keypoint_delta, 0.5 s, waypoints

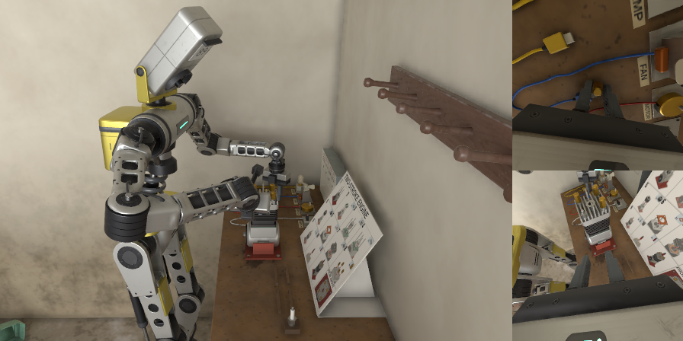R -4 580 1097, 12 64 76, 99 0 -16, 28. L 90 809 1657, 0 100 0, 86 0 -52, 21. Base. Camera 830, 0 38 92, 100 -1 0

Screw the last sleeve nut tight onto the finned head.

L500484500482500511518500489 B500500500
